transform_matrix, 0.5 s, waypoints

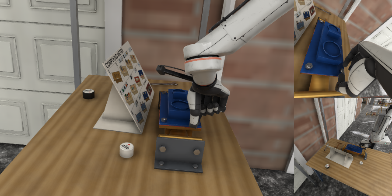R 422 -320 114, -3 -4 -100, -56 -83 5, 13, tips 24 42 155, 24 91 156, 9 62 105, -14 57 94, -30 55 85. Base. Camera 702 389 516, -14 -91 -40, -99 12 6
matrix: 0.829 -0.559 -0.028 0.422 -0.560 -0.828 -0.037 -0.320 -0.003 0.047 -0.999 0.114; gripper: 0.013; thumb: 0.024 0.042 0.155; index: 0.024 0.091 0.156; middle: 0.009 0.062 0.105; ring: -0.014 0.057 0.094; little: -0.030 0.055 0.085
base: 0.000 0.000 0.000

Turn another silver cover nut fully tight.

matrix: 0.829 -0.558 -0.028 0.421 -0.559 -0.828 -0.038 -0.320 -0.002 0.047 -0.999 0.103; gripper: 0.012; thumb: 0.023 0.042 0.155; middle: 0.009 0.062 0.104; little: -0.030 0.056 0.084
base: 0.000 0.000 -0.001
